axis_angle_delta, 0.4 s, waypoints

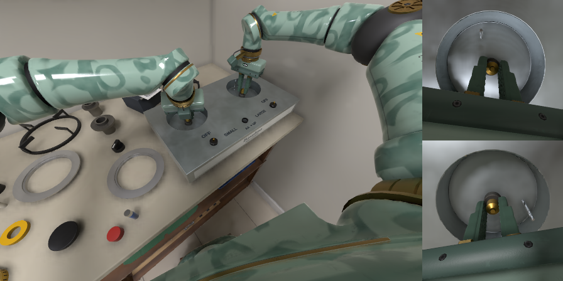R 608 -347 67, -1 1 -100, 87 50 0, 19. L 539 -88 69, 39 -10 -92, -25 -97 0, 18. Base. Camera 176 -28 406, 55 -23 -80, -38 -93 0

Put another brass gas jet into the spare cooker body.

right position: 0.0 -0.1 -0.3; rotation: 0.00 0.00 -1.00 22.0; gripper: 0.8
left position: 0.1 0.0 -0.1; rotation: 0.55 0.80 -0.24 0.1; gripper: 0.7
base: 0.0 0.0 0.0
